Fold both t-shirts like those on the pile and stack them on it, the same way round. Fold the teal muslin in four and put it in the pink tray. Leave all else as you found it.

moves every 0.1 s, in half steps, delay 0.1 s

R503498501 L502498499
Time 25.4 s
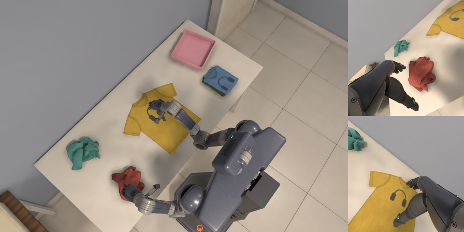C566 R482880426500600500425500566096t515488623i521606624m504606625r487607622l472604602e551883384 L456886309501600500575500434096t515512623i521394624m504394625r487393622l472396602e513899289

R515498508500502500500
R532500520500506500500
R552500535500512500500
R571500546500516500500
R581500552500516500500
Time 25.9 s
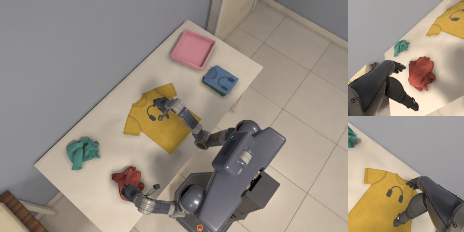C566 R491880431500600500429500571096t515488623i521606624m504606625r487607622l472604602e553884385 L456886309501600500575499434096t515512623i521394624m504394625r487393622l472396602e513899289

R582500554500516500500
R581500552500516500500
R581500552500518500500
R579498553500518500500
R579500553500516500500
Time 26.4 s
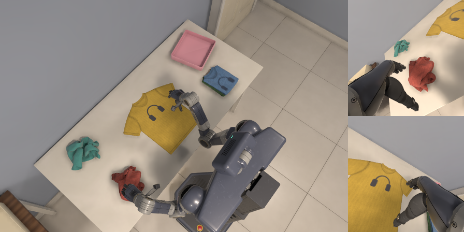C566 R513880446500600500442500581096t515488623i521606624m504606625r487607622l472604602e560888389 L456886309501600500575499434096t515512623i521394624m504394625r487393622l472396602e513899289

R581500552500516500500
R581500552499518498500
R579500553499518498500
R579500553502516499500
R581500552502516499500
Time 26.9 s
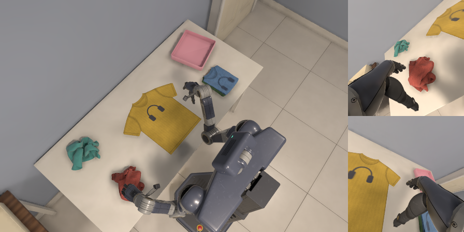C566 R535880460500600499455500590096t515488623i521606624m504606625r487607622l472604602e565889394 L456886309501600500575499434096t515512623i521394624m504394625r487393622l472396602e513899289

R581500552500518500500
R579498553500518500500
R578498551500516500500
R578500551500516500500 L502500499
R581500552502518499500
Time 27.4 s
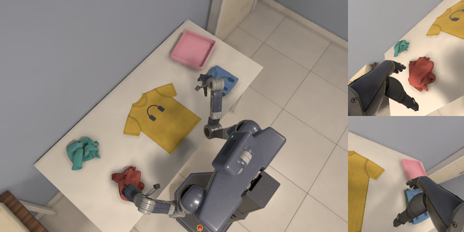C566 R556880475500600499470501595096t515488623i521606624m504606625r487607622l472604602e568887402 L456886309501600500575499434096t515512623i521394624m504394625r487393622l472396602e513899289

R581498552502518499500
R580500550500518500500
R578500551500516500500
R578500551502516499500
R568498545502514499500e509482529
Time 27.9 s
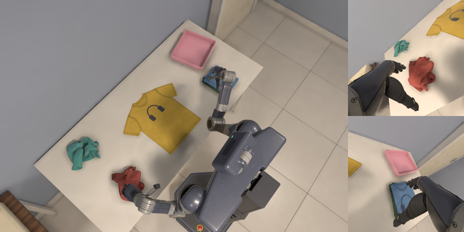C566 R578880489500600499486501599096t515488623i521606624m504606625r487607622l472604602e573884411 L456886309501600500575499434096t515512623i521394624m504394625r487393622l472396602e513899289

R551498531500512500500
R528498516
R511500504502502499500
R502498499
hold
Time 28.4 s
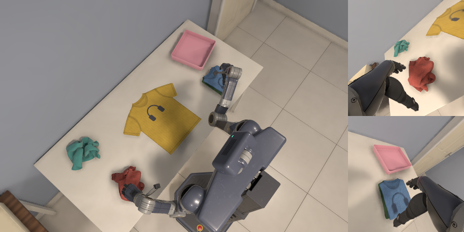C566 R588881496500600499493501600096t515488623i521606624m504606625r487607622l472604602e575880416 L456886309501600500575499434096t515512623i521394624m504394625r487393622l472396602e513899289

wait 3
R501498497
hold
hold
R482502486500496500500t500505501i500496501m500495500r500495500l500497502 L500502513t500495501i500504501m500505500r500505500l500503502
R461506474500492500500t500512501i500488501m500488500r500488500l500491505 L495504531t500489501i500512501m500512500r500512500l500509505
R442510463500486500500t500512501i500487501m500488500r500488500 L491506546t500488501i500513501m500512500r500512500
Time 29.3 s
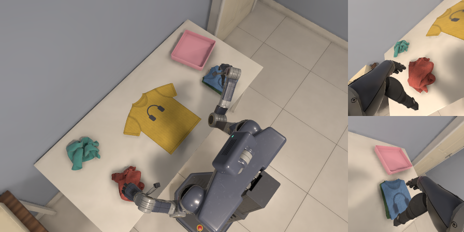C566 R585881494500600500491500600096t515491624i521602625m504603625r488603622l472603603e575881415 L456886311501600500575499434096t515509624i521397625m504397625r488397622l472397603e513899289

R427512455500482500500t500512500i500489500m500488500r500488500l501491504 L489508556t500487500i500511500m500512500r500512500l501509504
R421512452500482500500t500512500i500489500m500488500r500488500l501490503 L489508561t500488500i500511500m500512500r500512500l501510503
R421512452500482500500t500512500i500489500m500488500r500488500l500490502 L489508561t500488500i500511500m500512500r500512500l501510502
R424512452500482500500t500506500i500494500m500493500r500494500l500494501 L490508562t500498500i500506500m500507500r500507500l500506501
R424514452499482503500t500509500i500497500m500498500r500496500l500495500 L490508562t500490500i500503500m500501500r500504500l500505500
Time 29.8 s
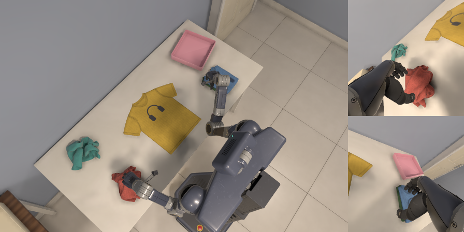C566 R564884482501600500475500597057t515511624i521582626m504583625r488583622l472586609e571887405 L453889327501600499575499434057t515489624i521418626m504417625r488417622l473414609e512899291

R422514453499480503500t500501500i500497500m500497500r500497500l500497500 L490508562t500498500i500503500m500503500r500503500l500503500
R422512453500480500500t500503500i500496500m500496500r500496500l500496500 L488508563t500497500i500504500m500504500r500503500l500504500
R422512453500482500500t501511498i500493499m500495499 L488508562t500494499i500504499m500503499
R422512453498482501500t500501500i500498500m500498500 L489508561t501479497i500511499m500505499
R422514453498482501500 L490508562t500497500i500502500m500501500r500501500
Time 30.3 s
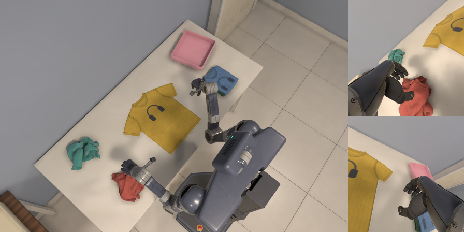C566 R542888470500600500458500591042t516520624i521576625m504578625r488578622l472581609e570891395 L450891345501600499575499434045t515482624i521423625m504421625r488421622l473419609e507898295

R425514454500482500500i500502500 L490508562t500506501i500497501
R425512454500482500500t500498500 L489508561
R422512453501480502500 L489508561i500497500
R422512453501480502500 L490508562
R424514452500482500500 L490508562
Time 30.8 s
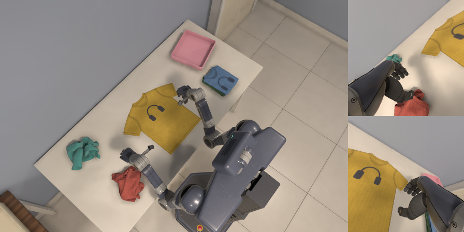C566 R520892458500600500442500582047t515516624i521578625m504578625r488578622l472580609e568892390 L447894363501600499575499434046t515483625i521422626m504422625r488422622l473420609e501895300

R422512453500482500500 L490508562
R422512453498482501500 L489508561
R425512454499482503500 L489508561
R427512455501482502500 L491506560
R442510463501486502500e480492490 L494504547
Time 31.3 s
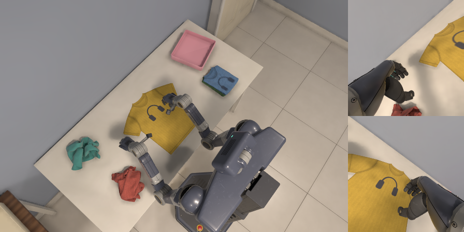C566 R498896445500600500429500570047t515516624i521578625m504578625r488578622l472580609e564891387 L444897380501600499575499434046t515484625i521422625m504422625r488422622l473420609e495891308

R461506474500490500500 L495504531
R482502486 L498502514
R496498495 L502498504
L502498499501500502500
hold
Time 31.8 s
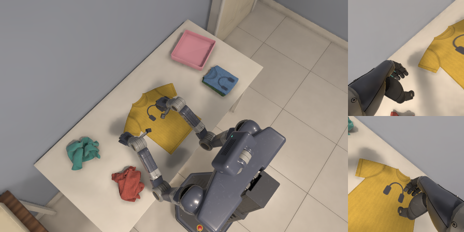C566 R490897441500600500425500566047t515516624i521578625m504578625r488578622l472580609e561889385 L442897387500600500575500434046t515484625i521422625m504422625r488422622l473420609e493888312

hold
hold
R503500501 L503498496
hold
R504500500
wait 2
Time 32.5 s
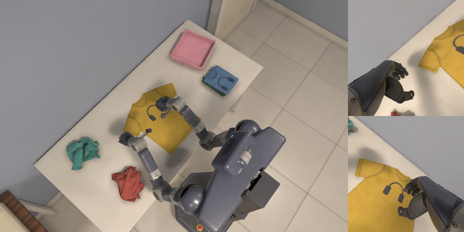C566 R490898441500600500425500566047t515516624i521578625m504578625r488578622l472580609e561890385 L442897386500600500575500434046t515484625i521422625m504422625r488422622l473420609e493889311

hold
B502497500
B509489500
B518479500
B527469500
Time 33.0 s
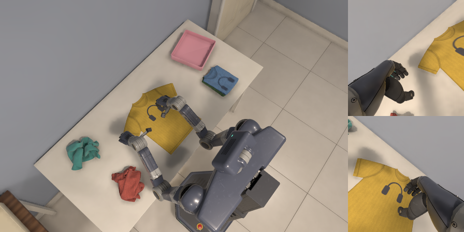C566 R491897444500600500425500566047t515516624i521578625m504578625r488578622l472580609e561890388 L443897389500600500575500434046t515484625i521422625m504422625r488422622l473420609e493889314

B533461499
B536456499
B537455500
B535458500
B530464500
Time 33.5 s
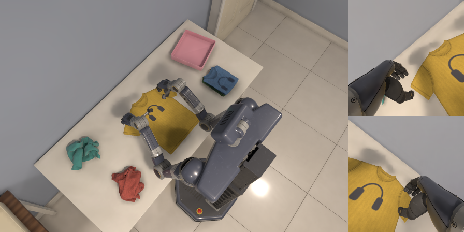C566 R491898475500600499425500566047t515516624i521578625m504578625r488578622l472580609e562890416 L443898420500600500575500434046t515484625i521422625m504422625r488422622l473420609e494889342

B524472500
B516482500
B506492500
hold
hold
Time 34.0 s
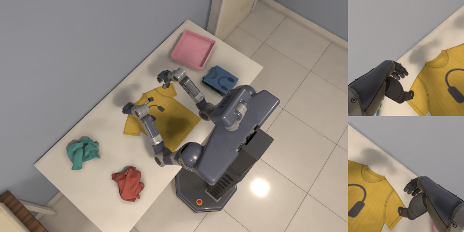C566 R492898489500600499425501566047t515516624i521578625m504578625r488578622l472580609e563890433 L444898435500600499575500434046t515484625i521422625m504422625r488422622l473420609e494889359

hold
hold
hold
hold
hold
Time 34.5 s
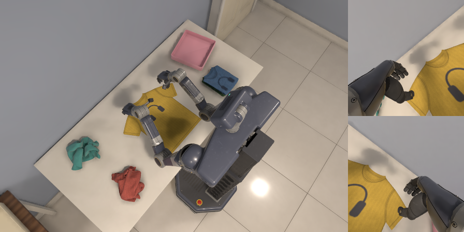C566 R492898489500600500425501566047t515516624i521578625m504578625r488578622l472580609e563890433 L444898434500600500575500434046t515484625i521422625m504422625r488422622l473420609e494889359

R503496496
hold
R500502500t500503500i500498500m500497500r500497500l500497500 L500502500t500498500i500503500m500502500r500503500l500503500
R493512503t500507500i500497500m500498500 L496512506t500494499m500501500
R483524506t500502500i500498500m500498500r500498500 L493524512t500498500m500502500r500502500
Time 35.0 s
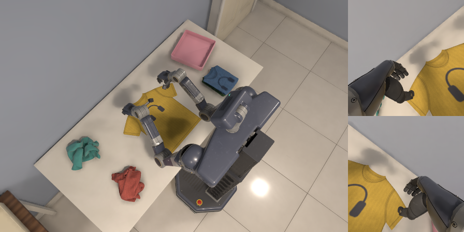C566 R492898489500600500425500566045t515517624i521577625m504576625r488577622l472579609e563890433 L444898434500600500575500434044t515483625i521423626m504423625r488423622l473421609e494889359

R476538510t500507499i500496500m500498500 L491538518
R470548512t500498500i500500501m500499500 L487548520
R470554512i500501500 L485556520
R474558510m500501500 L487558520
R480560510 L493558517
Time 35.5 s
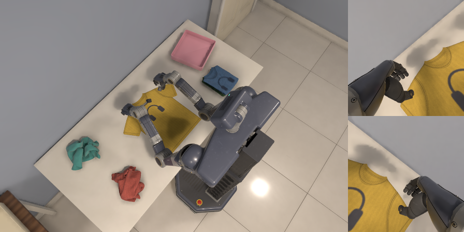C566 R484911492501600499425501566041t515519624i521575626m504575625r488576622l472578609e562889433 L440911439500600499575499434041t515481625i521425626m504425625r488424622l473422609e495889359

R484560508 L494560514
R489562505 L494562510
R494560505 L495560507
R497548504 L497548504
R498532501 L499532503
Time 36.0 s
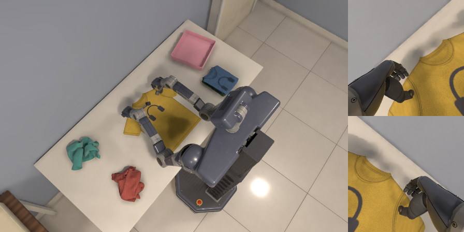C566 R480928494501600499425501566042t515518624i521575625m504575625r488576622l472578609e563890434 L438928443500600499575500434041t515481625i521425626m504425625r488424622l473422609e497890359

R500516500 L501514502
hold
hold
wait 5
R502502499 L502502499
R502504499 L502504499
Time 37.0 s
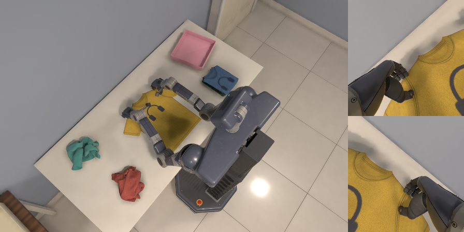C566 R480931494500600500425500566042t515518624i521575625m504575625r488576622l472578609e563890433 L437931443500600500575500434041t515481625i521425626m504425625r488424622l473422609e498890359

R502506499 L502506499
R502506499 L502506499
hold
hold
Rt500505500i500496500m500495500r500495500l500496500 Lt500495500i500505500m500504500r500505500l500504500
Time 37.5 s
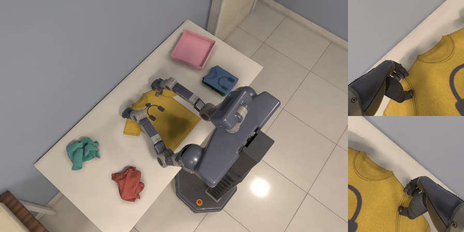C566 R480932494500600500425500566042t515518624i521575625m504575625r488576622l472578609e563890434 L438932443500600500575500434041t515481625i521425625m504425625r488424622l473422609e498890359

hold
Ri500496500m500495500r500495500l500496500 L502502499i500505500m500505500r500505500l500504500
Rt500504500i500496500m500495500r500495500l500495500 Lt500495500i500506500m500504500r500505500l500504500
Rt500504500i500496500m500495500r500495500l500495500 L502502499499500498500t500495500i500506500m500504500r500505500l500505500
Rt500504500i500496500m500495500r500495500l500495500 Lt500495500i500506500m500504500r500505500l500505500
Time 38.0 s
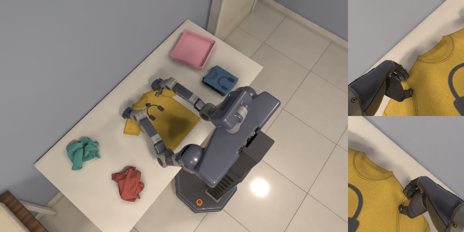C566 R480932494500600500425500566033t515522624i521570625m504569625r488569622l472572609e563890434 L438932443500600500575500434032t515477625i521431626m504430625r488431622l472428609e498890359

Rt500505500i500496500m500495500r500495500l500495500 Lt500494500i500506500m500504501r500505500l500505500
R502504499499500498500t500505500i500496500m500495500r500495500l500494500 Lt500494500i500506500m500504501r500505500l500505500
Rt500505500i500496500m500495500r500495500l500494500 Lt500494500i500506500m500505500r500505500l500505500
Rt500506500i500496500m500495500r500494500l500494500 Lt500493499i500507499m500506499r500505500l500506500
Rt500506500i500496500m500495500r500494500l500494500 Lt500493499i500507499m500506499r500505500l500506500
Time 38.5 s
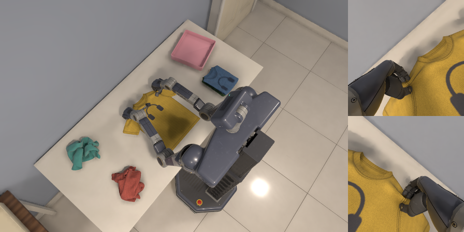C566 R479932495501600499425501566021t515527625i521564625m504561625r488561622l472563609e563889434 L438932444501600500575499434017t515470625i521440626m504437626r488439622l472436609e497890360

Rt500506500i500496500m500495500r500494500l501494500 Lt500494500i500506500m500505500r500505500l500506500
Rt500506500i500496500m500495500r500494500l501494500 Lt500495500i500505500m500504500r500506500l500506500
Rt500506500i500495500m500495500r500494500l500494500 Lt500494499i500506499m500505500r500506500l500506500
Rt500507500i500495500m500495500r500494500l500494500 L499502498499500498500t500492499i500507498m500505500r500506500l501506500
R504504498499500498500t500507499i500495500m500495500r500495499l500495500 Lt500495499i500507498m500505500r500506500l501506500
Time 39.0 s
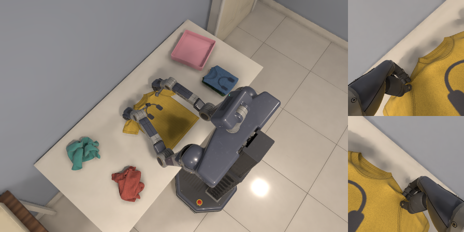C566 R479932494501600499425501566007t515534625i521558625m504554626r488552622l472554610e563889434 L438932444501600500575499434004t515465625i521447626m504445625r488447622l472445610e497890360

Rt500508499i500495500m500494500 Lt500497499i499502499m500506499
R502506499t500509499i500495500m500495499 Lm500506500
Rt500504499i500494499m500498499 Lt501488497i499504499m500502499
Rt500507498i500496499m500497498 Lt502475491i499512495m500505496
Rt502520493i499491497m501493497 Lt504464483i498518491m501508494
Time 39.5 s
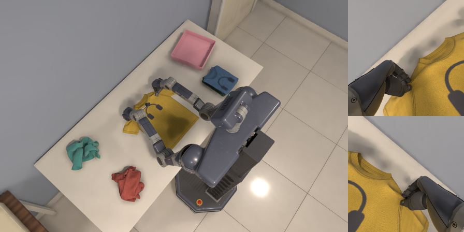C566 R479932494501600499425501566000t515536626i521552626m504550627r488547621l472549610e563889434 L438932444501600499575499434001t515465625i521448626m504449627r488453622l473451610e497890360

Rt503533486i498485493m501489495 Lt505461480i498521490m501510494
Rt505541479i498480490m501487493 Lt505463481
Li496520491
Li497521490
L501504497t505464481i497522490m501510495
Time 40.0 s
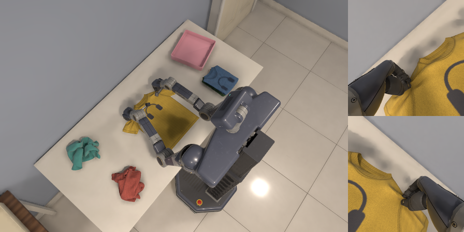C566 R479932494501600499425501566000t515538625i520552626m505549627r488547621l472549610e563889434 L438932444501600499575499434000t515460624i522448626m504449625r488453622l473451610e497890360

hold
hold
Lt505464481m501511494
hold
R504506498
R505498497500500500500 L501496497
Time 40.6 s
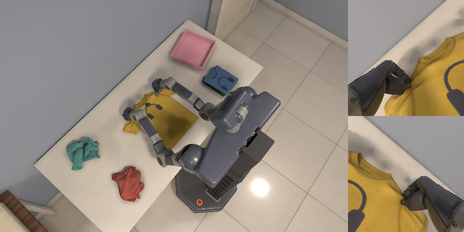C566 R479932495501600499425501566000t515538625i521551626m505549627r488547621l472549610e563889434 L438932444501600500575499434000t515460624i522448626m505449626r488453622l473451610e497890360

R505488497502500504500 L503484496502500504500
R505470496503500505500 L503470496503500507500
R506454495505500506500 L505456496506500508500
R508448494508500507500 L506446495506500508500
R508448494506500508500 L506446495506500508500
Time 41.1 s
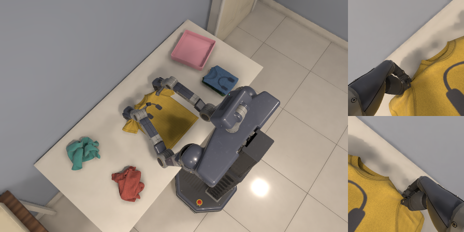C566 R480926494498600502425497566000t515538625i521551626m505549627r488547621l472549610e564891433 L438926443498600502575503434000t515459624i522448626m505449626r488453622l473451610e498891358

R506448495506498508500 L505450496506500508500
R505450496506498508500 L505450496506500508500
R505458497505500506500 L505456496505500506500
R505468497504500505500 L503466496504500505500
R504480498 L501480497
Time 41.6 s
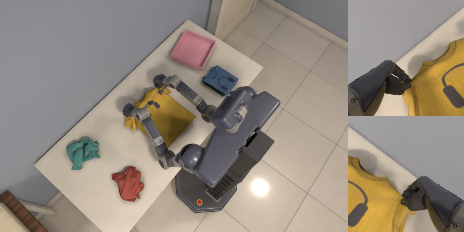C566 R481913493491599508425488565000t515539625i521551626m505550627r488547621l472549610e566892431 L439912442490599508575513435000t515459624i522448626m505449626r488453622l473451610e500892357

hold
L502498499
hold
hold
hold
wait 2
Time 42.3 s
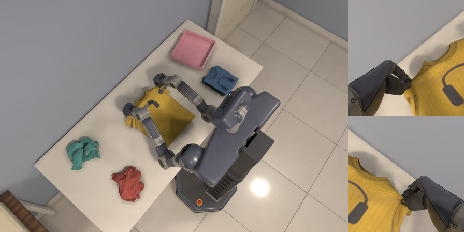C566 R481910493490599509425486565000t515539625i521551626m505550627r488547621l472549610e566892431 L439910442490599509574514435000t515459624i522448626m505449626r488453622l473451610e499892357

hold
R502480499504500503500 L500480500504500503500
R500458500505500506500 L500458500505500506500
R501438502507500510500 L497438499507500510500
R499426503510500511500 L496426502510500511500e482490504
R498422505511500513500 L495422503511500513500
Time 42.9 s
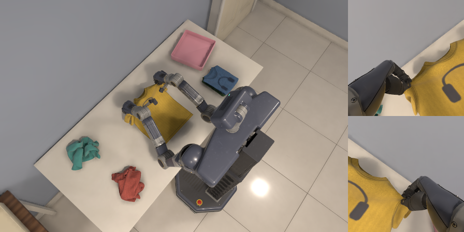C566 R481900494484598513426479564000t515539625i521551626m505550627r488547621l472549610e566892431 L438900443484598514574521436000t515459624i522448626m505449626r488453622l473451610e499891357

R495420507511500513500 L493422503511500513500
R493420508511500513500 L492420506511500513500
R493422508511500513500 L492420506510500511500
R493422508511500513500 L490422507511500513500
R493422508511500513500 L489422510511500513500
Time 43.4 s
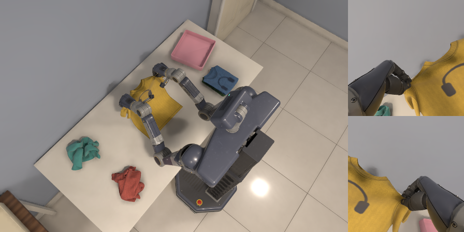C566 R478878496473593523430464562000t515539625i521551626m505550627r488547621l472549610e561889434 L435878445474594523570535438000t515459624i522448626m505448626r488453622l473451610e494888360

R491422509511500513500 L490422511511500513500
R488422512511500513500 L488422512511500513500
R486424513511500513500e469474510 L484424512511500513500
R485426514511500513500 L482426513511500513500
R483426515512500512500 L481426516511500513500
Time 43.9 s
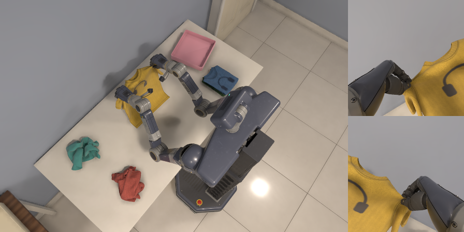C566 R474857500462587532435451557000t515539625i521552626m505550627r488547621l472549610e554883437 L430857449463587532565549443000t515459624i522449626m505448626r488453622l473451610e487882366

R482426518512500512500 L480426519511500514500
R480428519511500513500 L478428519511500514500
R480432519509500514500 L478432519511500513500e474466515
R485444514508500512500 L483444515509500509500
R489462510506500508500 L488462508505500506500
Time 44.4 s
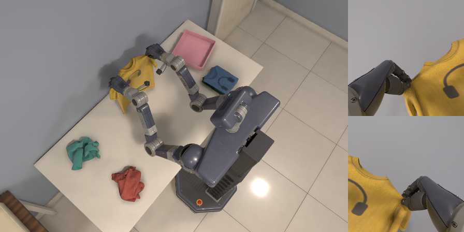C566 R468838506453579540441438552000t515539625i521552626m505550627r488547621l472549610e547874442 L424837455453579541559562448000t515459624i522449626m505448626r488453622l473451610e481873371

R495480504 L495480504504500505500
hold
hold
hold
hold
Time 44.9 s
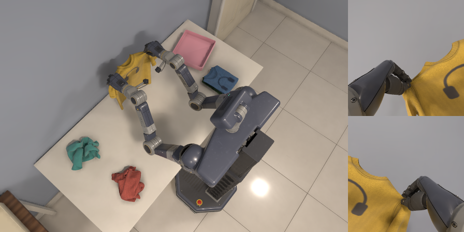C566 R467834507452577542442436551000t515539625i521552626m505550627r488547621l472549610e546872443 L422834456452576543558564450000t515459624i522449626m505448626r488453622l473451610e479870372

hold
L503498496
hold
hold
L504500498
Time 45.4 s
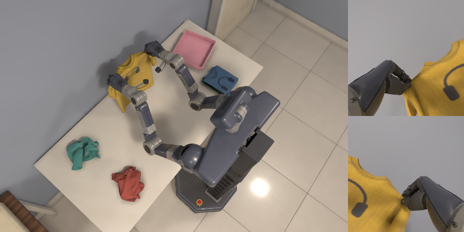C566 R467834507451577542442436551000t515539625i521552626m505550627r488547621l472549610e546872443 L422834456452576543558564450000t515459624i522449626m505448626r488453622l473451610e479870372

hold
hold
hold
hold
hold
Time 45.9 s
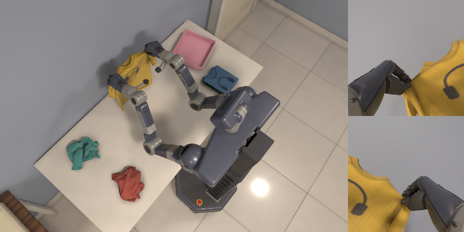C566 R467834507452577542442436551000t515539625i521552626m505550627r488547621l472549610e546872443 L422834456452576543558564450000t515459624i522449626m505448626r488453622l473451610e480871372

hold
hold
hold
hold
hold
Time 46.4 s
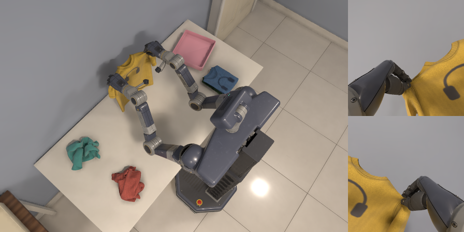C566 R467834507452577542442436551000t515539625i521552626m505550627r488547621l472549610e546872443 L422834456452576543558564450000t515459624i522449626m505448626r488453622l473451610e480871372

hold
hold
hold
hold
hold
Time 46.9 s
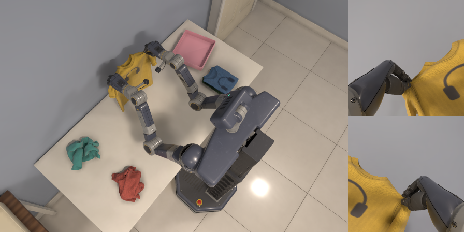C566 R467834507452577542442436551000t515539625i521552626m505550627r488547621l472549610e546872443 L422834456452576543558564450000t515459624i522449626m505448626r488453622l473451610e480871372

hold
hold
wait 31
R510512493 L507512492499500498500
R516528488499500498500 L515528486
R523542482498500496500 L522542481497500499500
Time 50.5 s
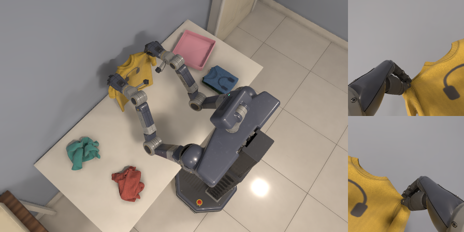C566 R467835506452577542442436551000t515539625i521552626m505550627r488547621l472549610e546873443 L423835456452577542558564450000t515459624i522449626m505448626r488453622l473451610e480871372

R530552479498500496500 L527550478496500497500
R533556475496500497500 L530554474496500497500
R533552473496500497500 L533554471496500497500
R534550470497500495500 L534552470496500495500
R536550469497500493500 L536550469495500494500
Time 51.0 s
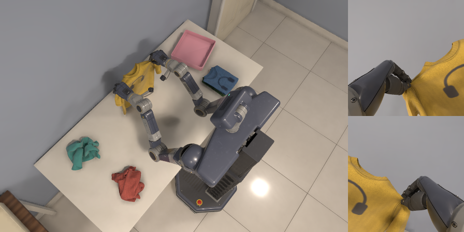C566 R474849500454579540441439552000t515539625i521552626m505550627r488547621l472549610e555884437 L430849449454579540559561448000t515459624i522449626m505448626r488453622l473451610e488882365

R536550469495500494500 L536548469495500494500
R539548470496500495500 L538548468496500495500
R540546467496500495500 L538546468496500495500
R540544467495500494500 L540544467495500494500
R540544467495500494500 L541544465495500494500
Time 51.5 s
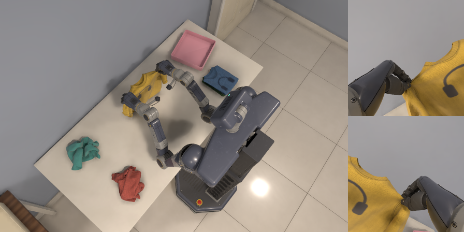C566 R484863491458583537438444554000t515539625i521552626m505550627r488547621l472549610e567893430 L440863441458583537562556445000t515459624i522449626m505448626r488453622l473451610e498892356

R540544467496500495500 L539544466496500495500
R541542465496500495500 L540542467496500495500
R541542465495500494500 L542542467495500494500
R542542467495500494500 L543542464495500494500
R542542467496500495500 L541542465496500495500
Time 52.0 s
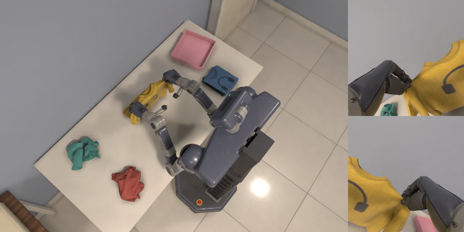C566 R495876482462586533435450557000t515539625i521552626m505550627r488547621l472549610e581898423 L451876431462586533565550443000t515459624i522449626m505448626r488453622l473451610e511898347

R543542464497500495500 L541542465496500495500
R543542464495500494500 L541542465496500495500
R541542465495500494500 L541542465496500495500
R541542465496500495500 L541542465495500494500
R542542467496500495500 L541542465495500494500
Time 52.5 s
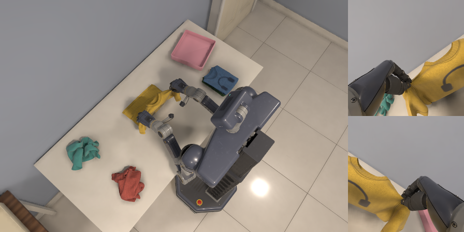C566 R506888472466589529433455559000t515539625i521552626m505550627r488547621l472549610e599901417 L462888421466589530567545441000t515458624i522449626m505448626r488453622l473451610e529901337

R540544467495500494500 L539544466496500495500
R539544466495500494500 L539544466495500494500
R539546466495500494500 L540544467495500494500
R540546467495500494500 L540546467495500494500
R540544467495500494500 L539546466493498495500
